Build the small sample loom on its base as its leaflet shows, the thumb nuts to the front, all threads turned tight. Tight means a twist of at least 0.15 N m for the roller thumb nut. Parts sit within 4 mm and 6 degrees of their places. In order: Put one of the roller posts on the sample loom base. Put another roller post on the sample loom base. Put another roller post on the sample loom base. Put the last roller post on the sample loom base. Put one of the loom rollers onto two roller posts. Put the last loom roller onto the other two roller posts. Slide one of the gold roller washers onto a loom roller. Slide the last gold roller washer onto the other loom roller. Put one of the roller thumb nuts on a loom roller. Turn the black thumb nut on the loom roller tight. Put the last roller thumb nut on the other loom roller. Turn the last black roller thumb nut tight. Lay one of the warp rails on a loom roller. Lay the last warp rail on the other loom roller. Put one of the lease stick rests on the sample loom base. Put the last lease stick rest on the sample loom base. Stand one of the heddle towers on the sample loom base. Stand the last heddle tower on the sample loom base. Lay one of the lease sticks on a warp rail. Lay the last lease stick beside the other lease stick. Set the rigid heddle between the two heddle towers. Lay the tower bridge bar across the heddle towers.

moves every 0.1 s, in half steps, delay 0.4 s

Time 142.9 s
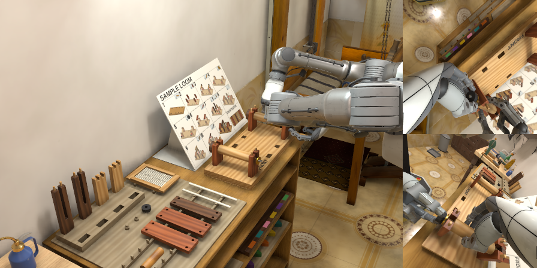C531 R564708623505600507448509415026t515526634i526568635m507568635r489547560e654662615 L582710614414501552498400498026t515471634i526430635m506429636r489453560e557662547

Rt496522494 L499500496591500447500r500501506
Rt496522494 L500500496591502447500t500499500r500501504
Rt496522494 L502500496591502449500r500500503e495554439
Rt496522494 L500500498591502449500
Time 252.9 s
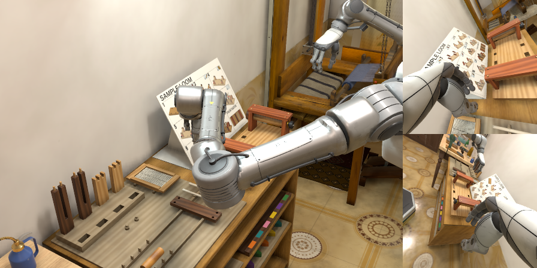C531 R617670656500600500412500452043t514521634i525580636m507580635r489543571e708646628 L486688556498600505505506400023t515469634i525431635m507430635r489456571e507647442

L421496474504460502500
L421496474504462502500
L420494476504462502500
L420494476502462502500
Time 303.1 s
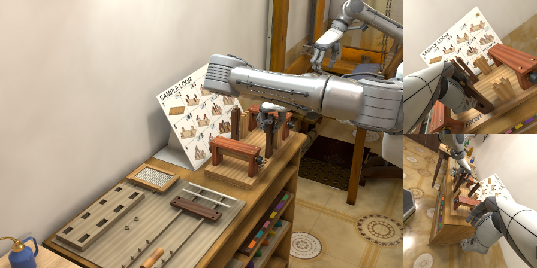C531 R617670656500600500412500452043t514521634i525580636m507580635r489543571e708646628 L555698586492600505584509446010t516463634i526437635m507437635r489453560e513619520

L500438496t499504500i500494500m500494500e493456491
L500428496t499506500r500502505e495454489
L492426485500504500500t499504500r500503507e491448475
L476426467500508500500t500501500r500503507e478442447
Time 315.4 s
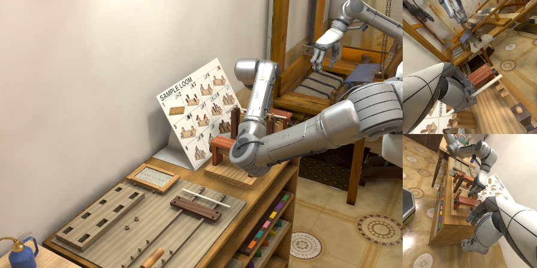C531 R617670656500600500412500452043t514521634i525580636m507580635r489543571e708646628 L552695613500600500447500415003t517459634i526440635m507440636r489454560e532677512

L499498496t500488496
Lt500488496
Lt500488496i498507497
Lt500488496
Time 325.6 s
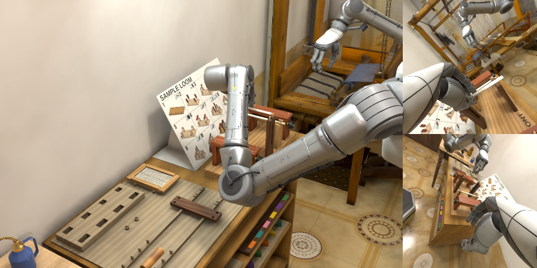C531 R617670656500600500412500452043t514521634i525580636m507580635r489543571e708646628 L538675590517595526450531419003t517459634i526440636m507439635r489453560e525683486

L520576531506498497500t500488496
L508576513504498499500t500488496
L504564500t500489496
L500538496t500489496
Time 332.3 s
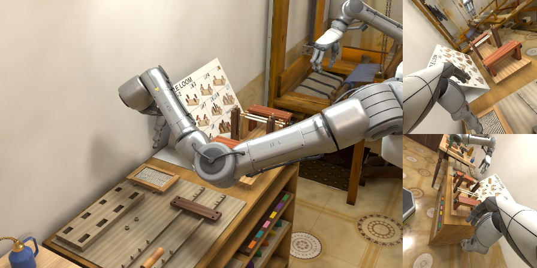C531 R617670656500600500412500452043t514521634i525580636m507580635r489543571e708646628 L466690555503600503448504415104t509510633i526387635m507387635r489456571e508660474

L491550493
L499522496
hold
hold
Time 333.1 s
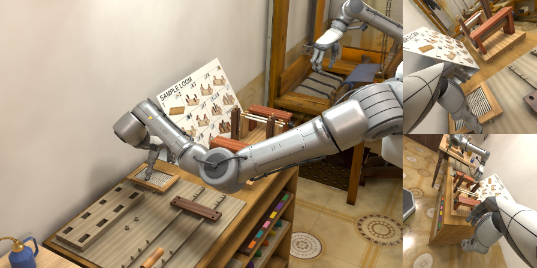C531 R617670656500600500412500452043t514521634i525580636m507580635r489543571e708646628 L460714551500600500447500415104t509510633i526387635m507387635r489456571e511665476

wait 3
L502516498
L502532498
L504540500
L504538500
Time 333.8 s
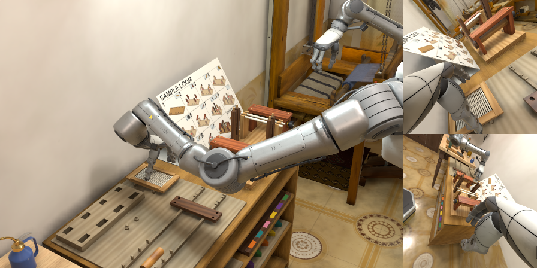C531 R617670656500600500412500452043t514521634i525580636m507580635r489543571e708646628 L460713552500600500447500415104t509510633i526387635m507387635r489456571e511665476

L504532499
L502522498
L502512498
hold
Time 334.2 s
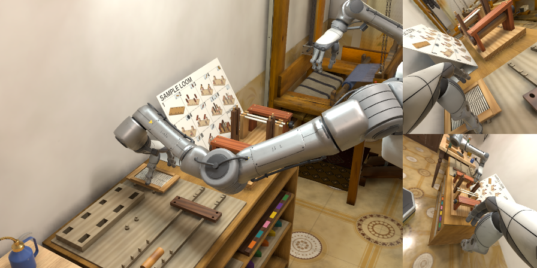C531 R617670656500600500412500452043t514521634i525580636m507580635r489543571e708646628 L460720552500600500447501415104t509510633i526387635m507387635r489456571e512667478

hold
hold
L502496498t501494501i500506501m500503500
R502498498498500500500 L502494498498500502500t501493501i500508501m500505500
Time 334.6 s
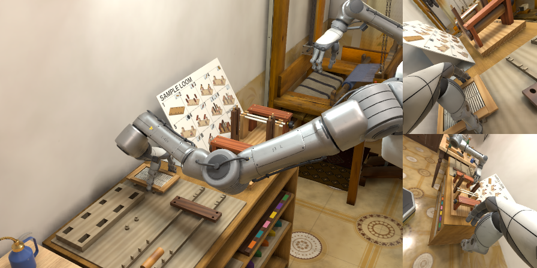C531 R617670656500600500412500452043t514521634i525580636m507580635r489543571e708646628 L460725552500600500447501415104t509510633i526387635m507387635r489456571e513668479

hold
Lt500501500i499500500m500505500
Lm500505500
Lt500498500i500501500m499500500
Lt501489502i500506501m500502500
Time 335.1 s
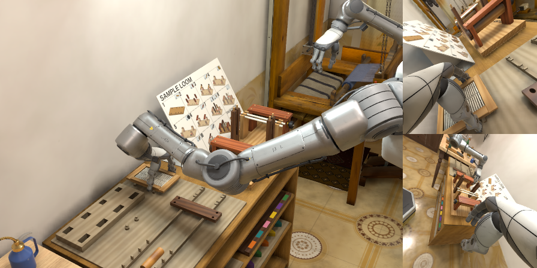C531 R617670656500600500412500452043t514521634i525580636m507580635r489543571e708646628 L460725552500600499447499415099t509507633i526392635m507391635r489456571e513668479

Lt501482502i500509501m500505500r500500497
Lt501479503i499511502m500509501
L502494500t500480502r500500497
L502480500t500481502i499512502m500510500r500500497
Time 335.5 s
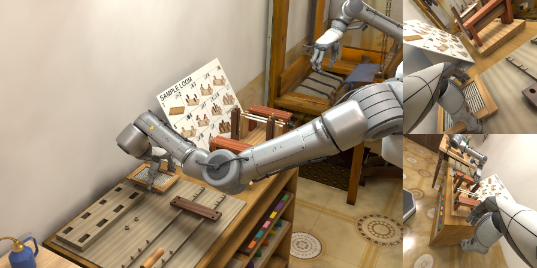C531 R617670656500600499412500452043t514521634i525580636m507580635r489543571e708646628 L460725552500600499447499415098t509507633i526393635m507392635r489456571e512668479

L504462499t500481502r500500497
L513442492t500481502r500500497
R502498498 L524426485502500498500t500481502r500499497
L540418483511500491500t500481502r500499497
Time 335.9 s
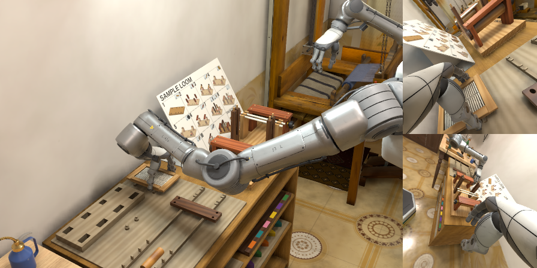C531 R617670656500600499412500452043t514521634i525580636m507580635r489543571e708646628 L460723552500600499447499415096t510505634i526393635m507393636r489456567e512667479

R499498496 L550422484520500486500t500481502r500499497
R480492481500496502500 L554434487527500481500t500481502
R458486465498492504500 L554446491531500480500t500481502r500499498
R442482450495490505500 L555452493533500478500t500481502
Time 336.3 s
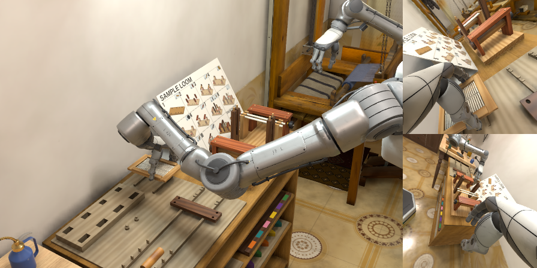C531 R617670656500600499412500452043t514521634i525580636m507580635r489543571e708646628 L465709550501600502448503415095t510505634i526393635m507393635r489455563e511667470

R434480445495490507500 L555454495533500478500t500481502r500498499
R432480443495488507500 L557456497531500478500t500481502
R433480441495488507500 L560458501531500480500t500481502
R433480441493488507500 L564462508531500480500t500481502
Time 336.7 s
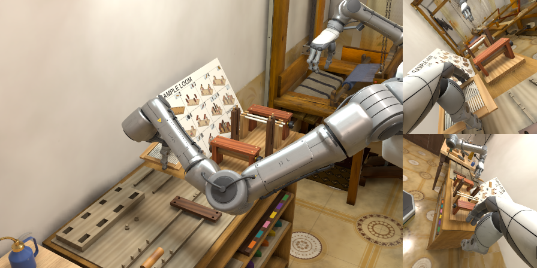C531 R609667650498600498415497448043t514521634i525580636m507580635r489543571e702647629 L477697549513596523450527418095t510505634i526393635m507393635r489454561e515673459

R432480443493488507500 L565464514531502480500t500481502
R432480445495488507500 L564468518529502481500t500481502
R432480445495488507500 L566470520527500481500t500481502
R432480443493488507500 L569472525526500483500t500481502
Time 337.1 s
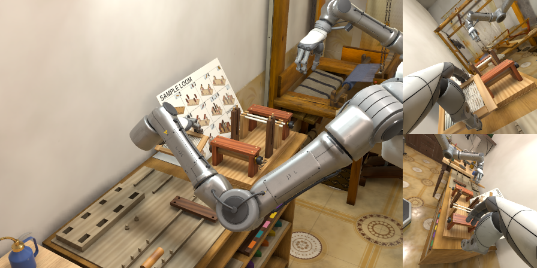C531 R594663637494600493420491441043t514521634i525580636m507580635r489543571e690648629 L489688550526586543455550426095t510505634i526393635m507393635r489453560e522681453

R432478443493488507500 L569476527526500483500t500481502
R432480443495488507500 L569478529526500483500t500481502
R432480443495488507500 L571480531526500485500t500481502
R434480443495488507500 L570480533524500487500t500481502
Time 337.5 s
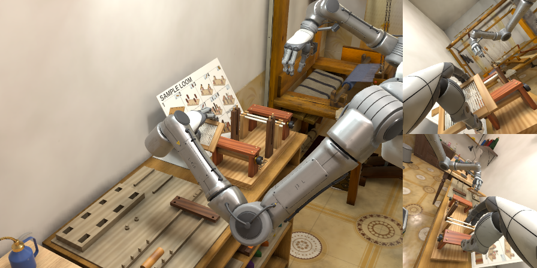C531 R578659625490599488426485434043t514521634i525580636m507580635r489543571e676647628 L503681555536572559462569438095t510505634i526393635m507393635r489453560e531690453

R434480443495488507500 L568480533524500485500t500481502
R432478443495490507500 L570480533524500485500t500481502
R432480443495490507500 L568480533524500487500t500481502
R432480443495488507500 L561482528520500488500t500481502
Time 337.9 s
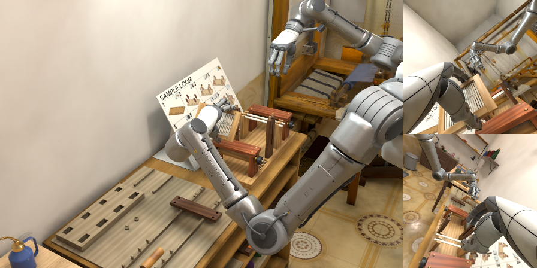C531 R563656613487598483433479429043t514521634i525580636m507580635r489543571e662646625 L518676562543556571471583452095t510505634i526393635m507393635r489453560e542700457

R432478443495488507500 L552484523518502488500t500481502
R432478443493488507500 L533490514t500481502
R434480445495488507500 L513496506504500499500t500481502
R442482450495490507500e442470467 Lt500481502
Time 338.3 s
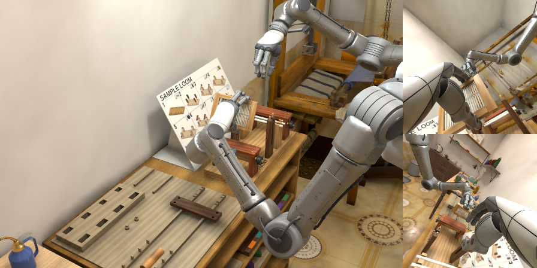C531 R548652601485596478441473424043t514521634i525580636m507580635r489543571e647643619 L531672569547540578480592466095t510505634i526393635m507393635r489453560e553707463

R455484460497492506500e453472470 Lt500481502
R477490477 Lt500481502
R495496491500500502500 Lt500481502
Lt500481502
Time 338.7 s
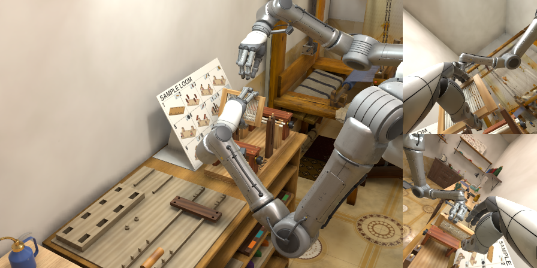C531 R533648590483595472449467421043t514521634i525580636m507580635r489543571e632638612 L535671571549535580482594470095t510505634i526393635m507393635r489453560e557709465

Lt500481502
Lt500481502
Lt500481502
R504496499 Lt500481502
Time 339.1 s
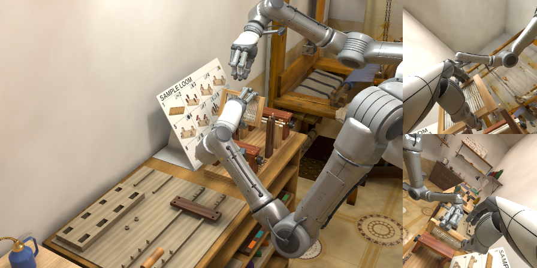C531 R530647587483594471451466420043t514521634i525580636m507580635r489543571e629636609 L535671571549535580482594470095t510505634i526393635m507393635r489453560e557709465

R506496499 Lt500481502
Lt500481502
Lt500481502
Lt500481502
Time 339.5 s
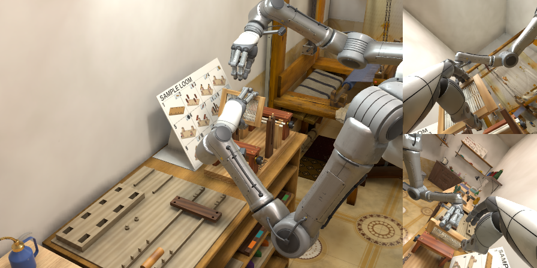C531 R530647587482594471450466420043t514521634i525580636m507580635r489543571e629636609 L535671571549535580482594470095t510505634i526393635m507393635r489453560e557709465

Lt500481502
R502506498t501503500i500496500m500497501 Lt500481502
R501522494498502500500t501505500i500495500m500496501 Lt500481502
R499536490i500495500m500496500 Lt500481502
R498544488498502500500t501504500i500495500m500494500 Lt500481502
R496542485t501504500i500495500m500494500 Lt500481502
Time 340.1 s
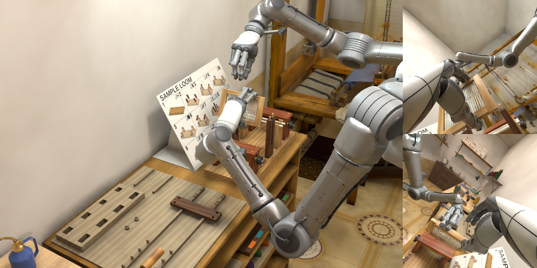C531 R530647587482594471450466420042t514521634i525580636m507580635r489543571e629636609 L535671571549535580482594470095t510505634i526394635m507393635r489453560e557709465

R496534487i500495500 Lt500481502
R497526490t501504500i500494500m500494500 Lt500481502
R501518494t501504500i500494500m500494500 Lt500481502
R502510496i500494500m500494500 Lt500481502
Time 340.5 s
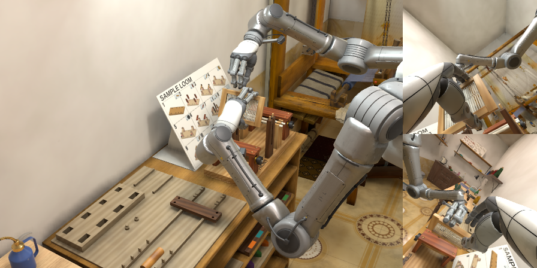C531 R528656584482594470449465421030t515527634i525573636m507573635r489543571e630642608 L535671571549535580482594470095t510505634i526394635m507394635r489453560e557709465

Rt501504501i500494500m500494500 Lt500481502
Ri500494500m500494500 Lt500481502
Rt501504500i500499499m500494499 Lt500481502
Ri500498499m499498499 Lt500481502
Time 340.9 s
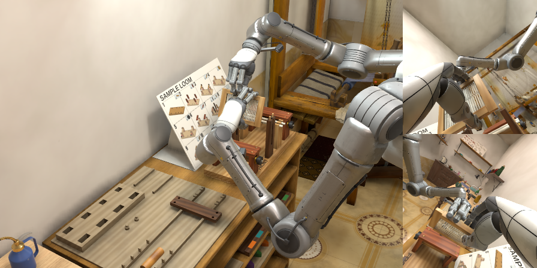C531 R528660583482594470449465421019t515531634i526566636m507566636r489543571e629645607 L535671571549535580482594470095t509505634i526394635m507394635r489453560e557709465

Rt501510497i499495498m499497498r500500499 Lt500481502
Rt502515495i499491498m499494497r500500497 Lt500481502
Rt502518494i498490497m499491496 Lt500481502
Rt501517495r500500497 Lt500481502
